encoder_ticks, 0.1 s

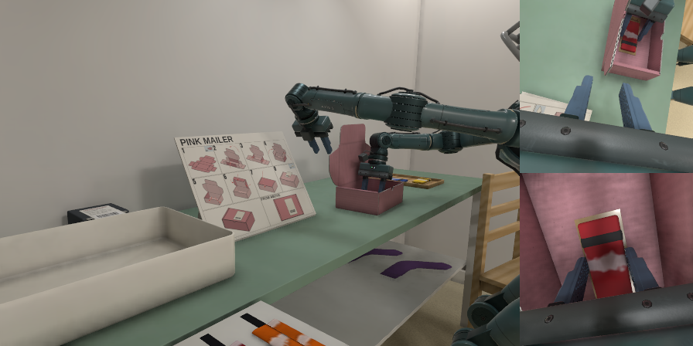R joints 77 7 -80 67 83 -80 -32, 526 53 25, 0 26 -97, 100 0 0, 49. L joints 101 37 -95 38 134 -96 -83, 600 278 212, -2 -64 -77, -100 -1 3, 36. Torso joints 308. Base. Camera 0 1288 331, 64 -75 -17, -76 -65 0
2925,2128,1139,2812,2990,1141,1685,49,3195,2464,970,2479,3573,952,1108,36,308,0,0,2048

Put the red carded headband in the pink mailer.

2921,2130,1138,2815,2987,1144,1685,43,3194,2464,970,2478,3573,952,1108,36,308,0,0,2048
